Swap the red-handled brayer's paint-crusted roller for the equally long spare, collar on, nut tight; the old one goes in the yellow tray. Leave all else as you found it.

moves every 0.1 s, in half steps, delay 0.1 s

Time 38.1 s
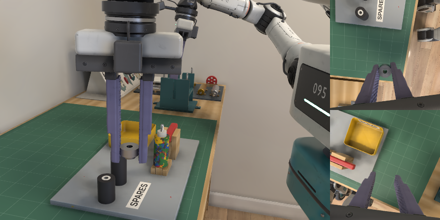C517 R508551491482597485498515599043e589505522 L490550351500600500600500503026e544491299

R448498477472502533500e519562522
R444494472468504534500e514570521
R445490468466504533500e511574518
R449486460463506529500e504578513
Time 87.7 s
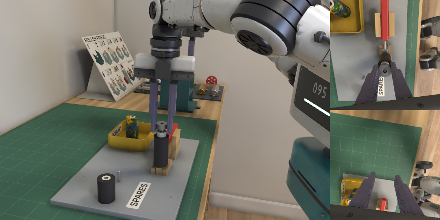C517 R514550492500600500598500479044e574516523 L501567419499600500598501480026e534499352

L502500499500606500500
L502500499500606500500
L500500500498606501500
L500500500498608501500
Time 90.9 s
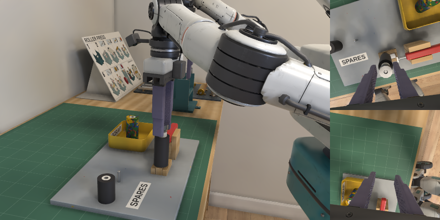C517 R514550492500600500598500479044e574516523 L502567419500600500526500597038e527515351

L500500500500392500500
L500500500500392500500e503486497
L500500500500394500500
L500500500500394500500
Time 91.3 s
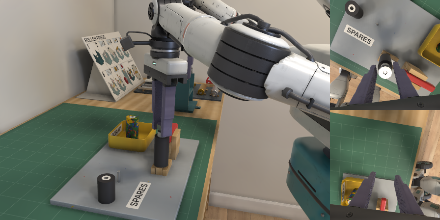C517 R514550492500600500598500479044e574516523 L502567419500600500448500586038e528513350

L500500500500394500500
L500498500500392500500
L500500500500392500500
L500500500502394499500
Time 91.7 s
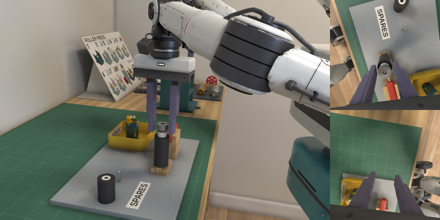C517 R514550492500600500598500479044e575516523 L502567419500600500402501522038e528511350

L500500500501394502500
L500500500500394500500
L501500502500394500500
L498500501500392500500
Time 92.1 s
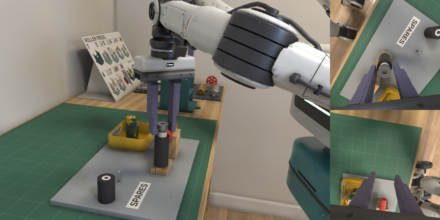C517 R514550492500600500598500479044e575516523 L502567419500600500416500445038e529509350

L500500500500392500500
L499500498500394500500
L500500500500394500500e510480499
L500500500500392500500
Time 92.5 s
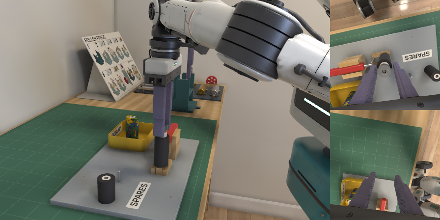C517 R514550492500600500598500479044e575516523 L502568419500600500481500402038e530507350

L500498500500392500500
L500500500500394500500
L500500500500394500500
L500500500500394500500
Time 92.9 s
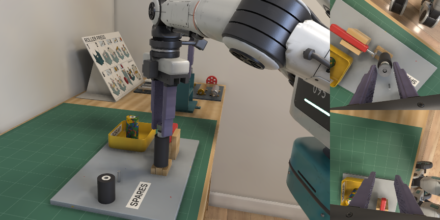C517 R514550492500600500598500479044e574516523 L502568419500600500558500419038e532503350

L500500500500394500500
L500500500500394500500
L500500500500400500500
L500500500500438500500
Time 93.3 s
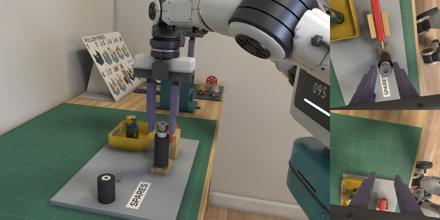C517 R514550492500600500598500479044e574516523 L502567419500600500599500485038e534500351

L500500500500478500500
hold
L500500500500500500478
hold
hold
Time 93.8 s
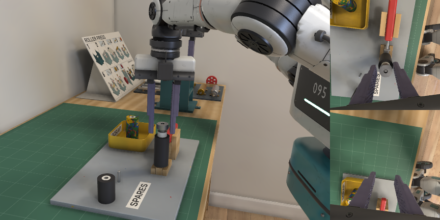C517 R514550492500600500598500479044e574516523 L502568419500600500600500504038e535499352

hold
hold
hold
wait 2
L500500500500546500500
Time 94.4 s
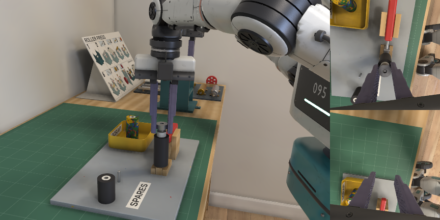C517 R514550492500600500598500479044e574516523 L502567419500600500600500504026e535499352

L500500500500590500500
L500500500500606500500
L502500499500606500500
L502500499500606500500
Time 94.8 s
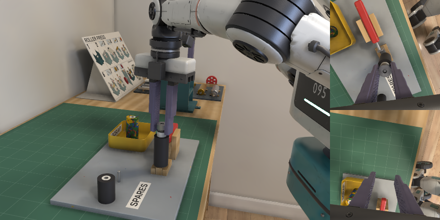C517 R514550492500600500598500479044e574516523 L502567419500600500583501444026e533501351

L500500500498606501500
L500500500498608501500
L500500500498608501500
L499500498500606500500
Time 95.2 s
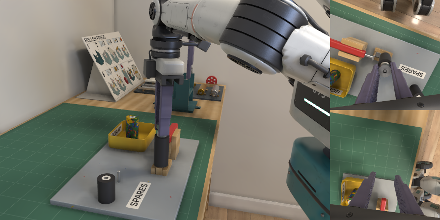C517 R514550492500600500598500479044e574516523 L502568420499600501517501401026e531504350

L499500498500606500500
L499500498498606501500
L499500498498606501500
L499500498498608501500
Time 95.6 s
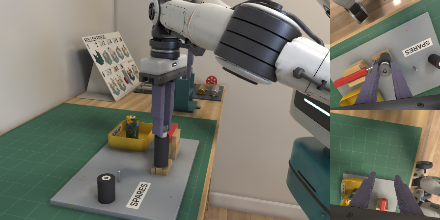C517 R514550492500600500598500479044e575516523 L502568420500600501441501419026e529508349

L499500496498608501500
L499500496498606501500
L499500498499606502500
L499500498499608502500
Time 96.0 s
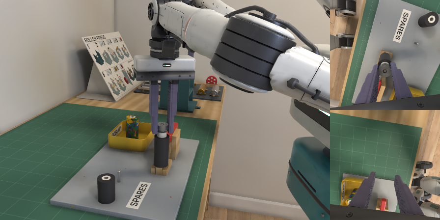C517 R514550492500600500598500479044e574516523 L502568420501600501401501487026e528511350

L498500499499608502500
L498500499498606501500
L498500499498606501500
L499500498501606502500
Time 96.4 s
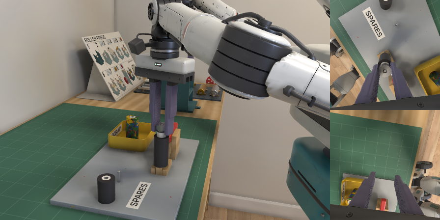C517 R514550492500600500598500479044e574516523 L502568420501600500422501562026e528513350

L499500498501608502500
L498500499499608502500
L498500499498606501500
L499500498498606501500
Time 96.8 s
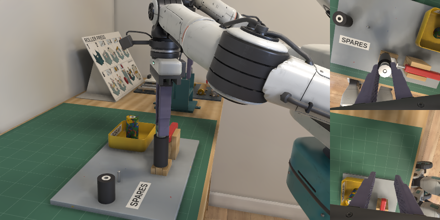C517 R514550492500600500598500479044e574516523 L502568419501600500491500600026e527515350

L499500498501600502512
L499500498501562502500
L500500500498522501500
hold
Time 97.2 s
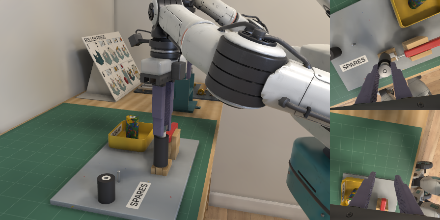C517 R514550492500600500598500479044e574516523 L502568419500600501547499588026e527516350

L500500500
hold
L500500500500494500500
L500500500500456500500
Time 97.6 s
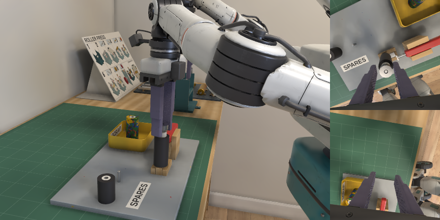C517 R514550492500600500598500479044e574516523 L502568419500600500546500589038e527516351

L500500500500416500500
L501500502500400500500
L501500502500396500500
L500500500500396500500
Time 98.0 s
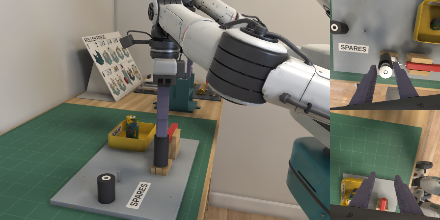C517 R514550492500600500598500479044e574516523 L502568419500600500488500599038e527515351

L500500500500396500500e505486495
L500500500500396500500
L500500500500396500500
L500500500500396500500
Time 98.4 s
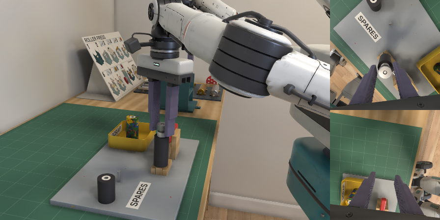C517 R514550492500600500598500479044e574516523 L502568419500600500421501562038e528513350

L500500500500396500500
L500500500502396499500
L500500500501396502500
L500500500500396500500
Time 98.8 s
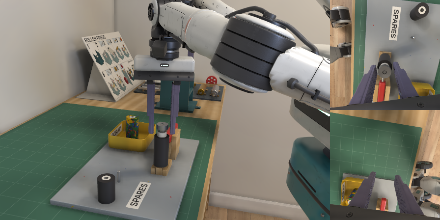C517 R514550492500600500598500479044e574516523 L502568419500600500401500488038e529511350

L501498502500396500500
L499500498500396500500
L500500500500396500500
L500500500500396500500
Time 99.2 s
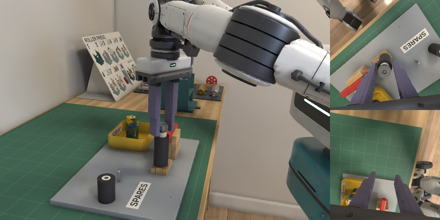C517 R514550492500600500598500479044e574516523 L502568419500600500438500421038e529509350

L500500500500396500500
L500500500500396500500
L500500500500396500500
L500500500500396500500
